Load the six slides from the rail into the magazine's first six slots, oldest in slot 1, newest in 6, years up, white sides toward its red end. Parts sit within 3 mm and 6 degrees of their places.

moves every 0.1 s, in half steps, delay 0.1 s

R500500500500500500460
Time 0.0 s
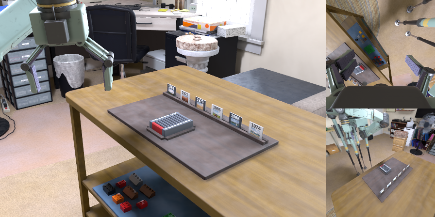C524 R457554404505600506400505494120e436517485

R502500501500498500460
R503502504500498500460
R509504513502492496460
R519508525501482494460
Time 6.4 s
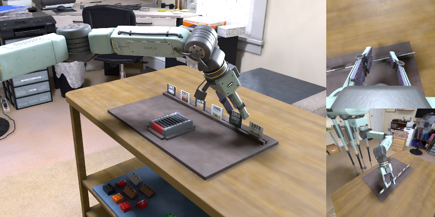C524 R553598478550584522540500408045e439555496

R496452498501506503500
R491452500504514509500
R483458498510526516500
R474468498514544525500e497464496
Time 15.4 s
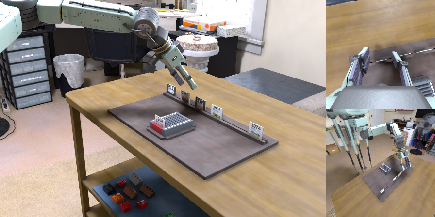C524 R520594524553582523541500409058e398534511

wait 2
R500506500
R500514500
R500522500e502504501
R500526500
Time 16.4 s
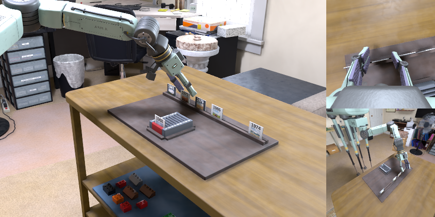C524 R521601524553582523541500409058e399537512

hold
R500500500500500500485
hold
hold
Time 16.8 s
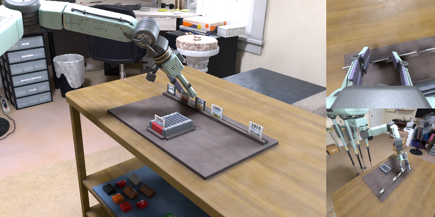C524 R520601523553582523540500409056e399537512

hold
hold
hold
hold
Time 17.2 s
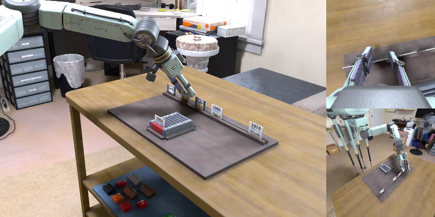C524 R520601523553582523540500409045e399537512

hold
hold
R500498500
R500492500
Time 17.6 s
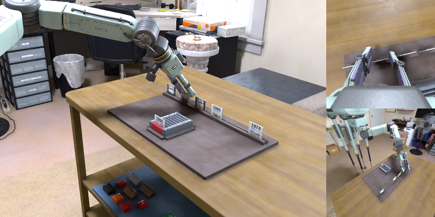C524 R520601523553582523540500409045e399537512

R500480500
R498468499
R497456496e496476494
R495452488e493470492
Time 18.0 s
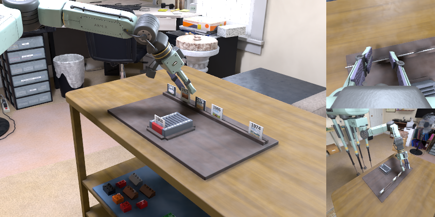C524 R520597523553582523541500409045e398535512

R486456466498500499500e484478496
R477464444496500498500e473498504
R468478426495500497500
R462490411495500497500
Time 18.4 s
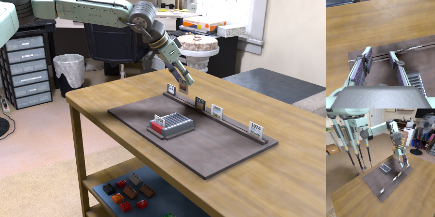C524 R517588516553582522541499409045e395531511

R458496401495502497500e471502504
R459500403495502497500e476516508
R458504405495500497500e484512505
R459504403495500497500e490500502
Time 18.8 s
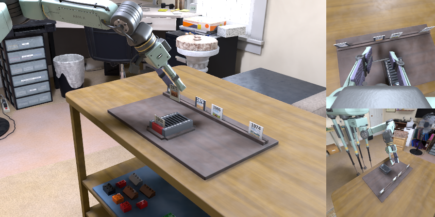C524 R508586493556581519540494409045e388532512

R463504417495500497500e494494499
R472506435496500498500e498494499
R483506458e500496500
R491502478498502499500
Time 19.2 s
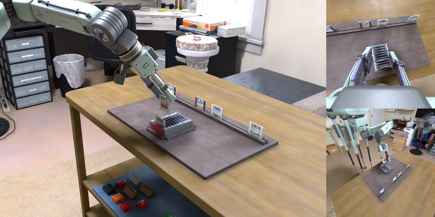C524 R501587478557580517540491409045e387531512

R497500492
hold
hold
R500506500
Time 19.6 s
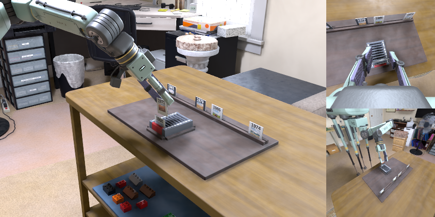C524 R500587475558580516539490409045e387531512

R500512500
R500518500
R500522500
R500520500
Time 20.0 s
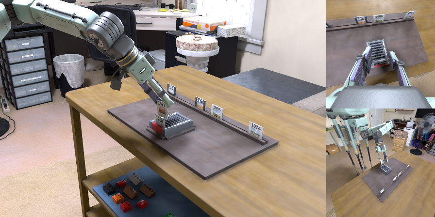C524 R500590475558580516539490409045e388533512

R500516500
R499512502
R499512502
R498510504
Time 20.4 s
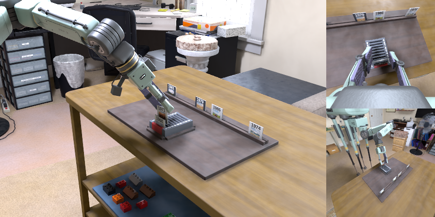C524 R500594475558580516539490409045e388535513

R499510502
R501512498505500503500e513490496
R503514495508500506500
R504514493512500508500
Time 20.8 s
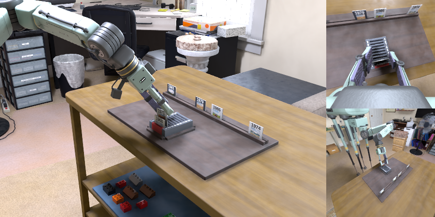C524 R500596475557580517539492408045e389535513

R503516495510500507500
R502514496506500505500
R501512498
R501508498
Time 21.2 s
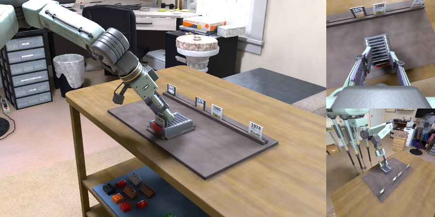C524 R501599474553582523540500408045e395533511

R500506500
hold
hold
R500500500500500500513
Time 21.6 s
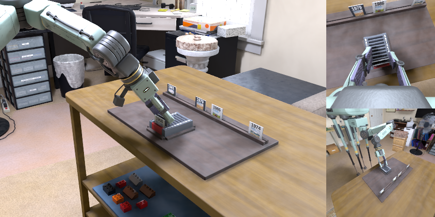C524 R501600474553582523540500408045e396534511

hold
hold
hold
hold
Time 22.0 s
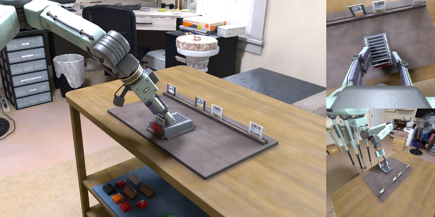C524 R501600474553582523540500408058e396534511

hold
hold
R500498500
R500492500
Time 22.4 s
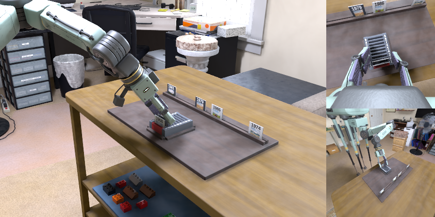C524 R501600474553582523540500408058e396534511

R500480500
R502472501
R504468500e499476493
R514468498
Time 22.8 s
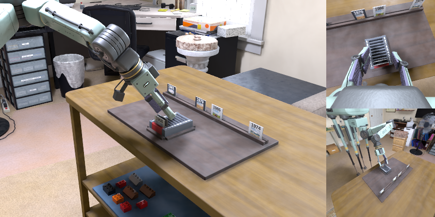C524 R501596474553582523540500408058e395532511

R538476492
R560490488
R581498485e580504480
R596500483e590506472
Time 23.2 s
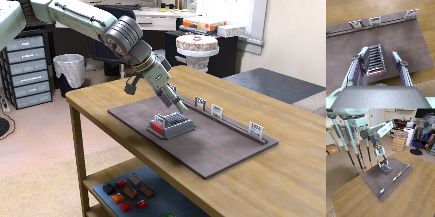C524 R511592473553582523540500408058e402530509

R606500480e595512467
R606502480500498500500e595516463
R604502481e588518459
R606504481e586522454
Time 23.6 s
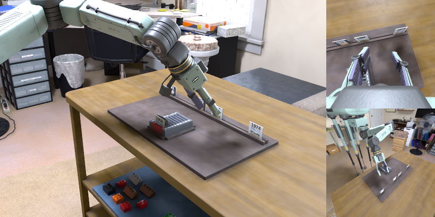C524 R534592469552582523540500409058e422532502

R604506481e581524449
R601508481e577524445
R587508483e564524449
R569508488e551522456
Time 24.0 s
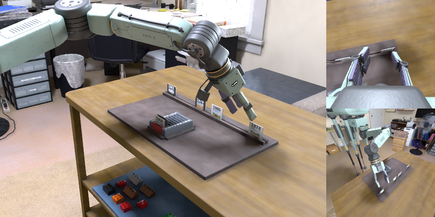C524 R556593465552582523541500409058e441537491

R544506493e530514472
R521502497
R509500500
hold
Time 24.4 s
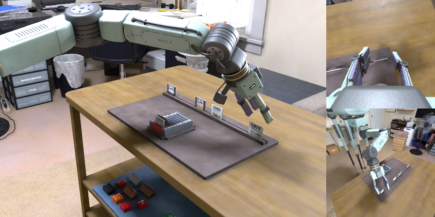C524 R564594463552582523541500409058e449540484

hold
hold
R500506500
R500514500
R500522500
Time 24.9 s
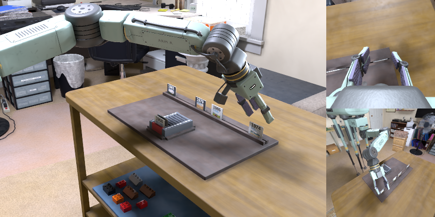C524 R565595463552582523540500409058e449541484

R500526500
R500524500
R500518500
R500510500
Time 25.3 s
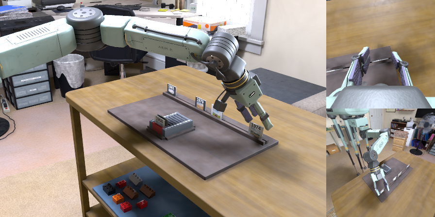C524 R565600463552582523541500409058e449543484

R500506500
hold
hold
R500500500500500500485
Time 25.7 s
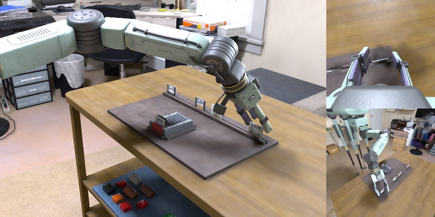C524 R565601463552582523540500409058e450544484

hold
hold
hold
hold
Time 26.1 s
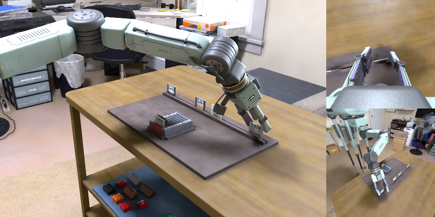C524 R565601463552582523540500409046e450544484

hold
hold
hold
R500496500
R500490500
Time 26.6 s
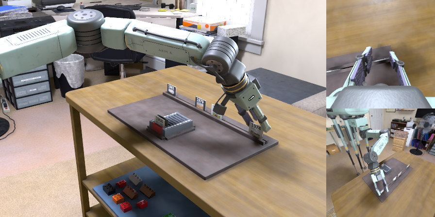C524 R565601463552582523540500409045e450544484

R500480500e496484498
R499468502
R495458502
R485452504498500499500
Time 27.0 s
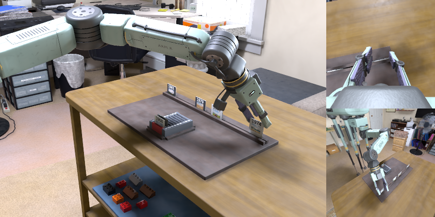C524 R564597463552582523540500409045e449542484

R464458509
R442464513498500499500e451468540
R419476518496500498500e430468554
R404490521495500497500e416476561
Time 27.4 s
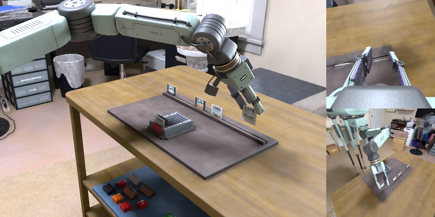C524 R557588465553582523540499409045e442536489

R396498524e410484560
R396500524496500498500e405488555
R397500522495500497500e404490548
R397504522e400494544
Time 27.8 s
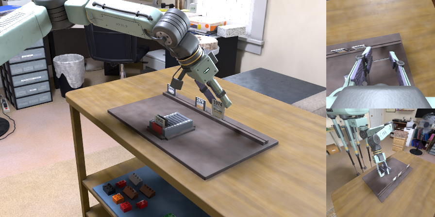C524 R535586470555581520540495409045e423532502

R396504524496500500500e399498536
R402506522494500499500e400504530
R415506518e411504522
R428506515498502499500e421502514
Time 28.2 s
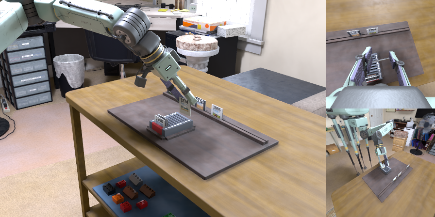C524 R513587474557580518540491409045e401531510

R455504509498502499500
R479502505497500501500
R493502501
hold
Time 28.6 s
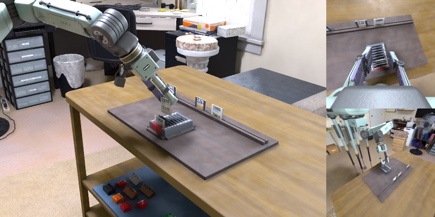C524 R502587477558580516539490409045e389532512

R500500500
hold
hold
R500506500
R500512500501500498500
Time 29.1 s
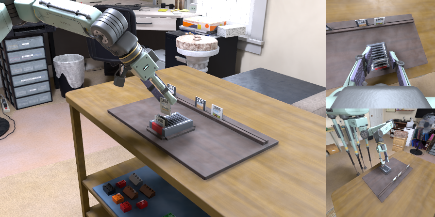C524 R502588477558580516540490409045e389532512

R500518500
R500522500
R500520500
R500516500
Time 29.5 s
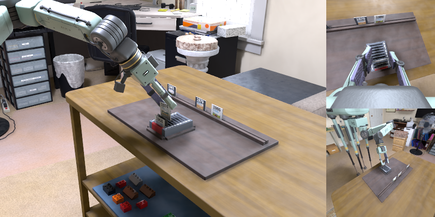C524 R502592477558580516540490409045e389534512

R499512502
R497512501
R497510501
R499510502502500501500
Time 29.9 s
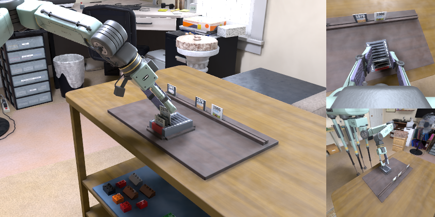C524 R502595477558580516540490409045e389536513

R502510501505500503500
R504514496508500506500e526484493
R504516493510500507500
R503514495510500507500
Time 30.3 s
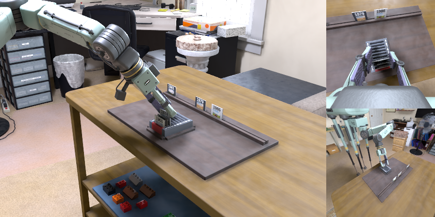C524 R502597476556581520540495408045e392535512

R501514498506500505500
R501512498504500502500
R501508498
R500506500
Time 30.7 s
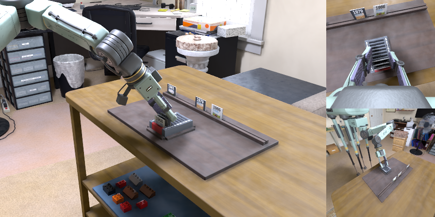C524 R503600476553581523540500408045e396534511

hold
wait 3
R500502500500500500513
hold
hold
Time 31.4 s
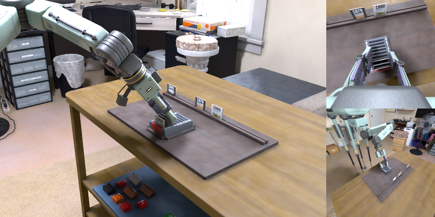C524 R503600476553581523540500408045e396534512

hold
hold
hold
hold
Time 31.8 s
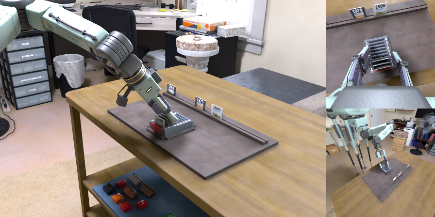C524 R503601476553581523540500408058e397535512

hold
hold
hold
R500496500
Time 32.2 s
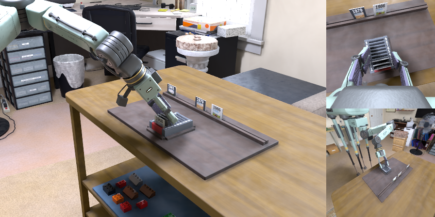C524 R503601476553581523540500408058e397535512

R500492500
R500482500
R502470501
R503466504500498500500e496478494
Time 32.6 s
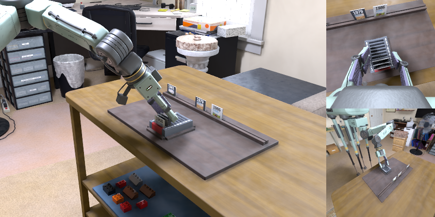C524 R503599476553581523540500408058e396534511

R508468511499496502500e501480494
R524478528498492504500e512490495
R538492544498486504500e525498495
R553500560496482503500e537504494
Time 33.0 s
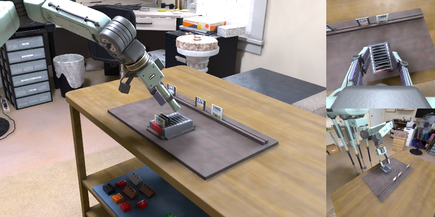C524 R505592479552582525543500410058e397530510

R561502571496478504500e547508492
R565506575497476505500e557514488
R565510575498476504500e561516486
R557510565499478502500e554516487
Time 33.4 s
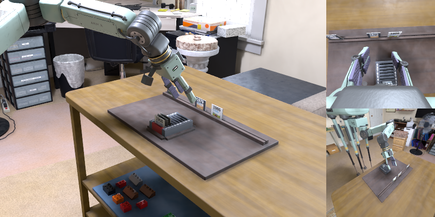C524 R517593494544585530556500417058e407532508

R544508551499482502500e542514488
R528506534500488500500
R514504516500494500500
R506500505
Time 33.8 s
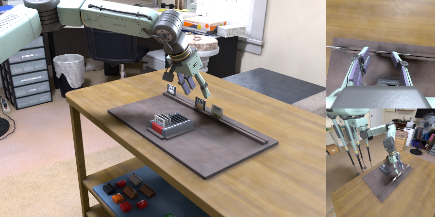C524 R527595505538586534567500426058e416535506

hold
hold
hold
R500504500
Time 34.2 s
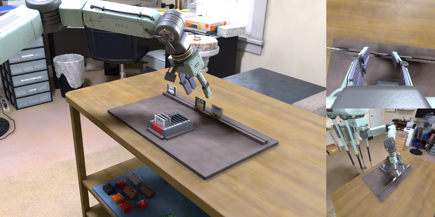C524 R528595506538586534568500426058e417535506

R498512499
R498522499
R500526500
R500524500
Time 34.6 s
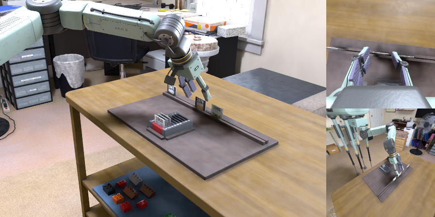C524 R528598506538586534568500426058e417537506

R500520500
R500512500
hold
R500500500
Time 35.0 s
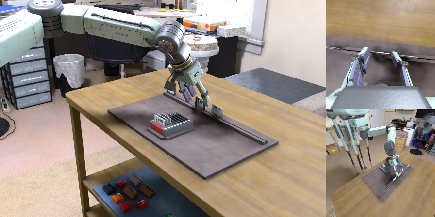C524 R528602506538586534568500426058e417539507

R500500500500500500485
hold
hold
hold
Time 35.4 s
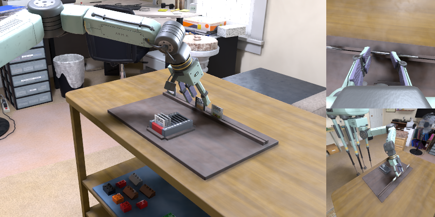C524 R528602506538586534568500426049e417539507

hold
hold
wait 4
R500498500
R500492500e499488497
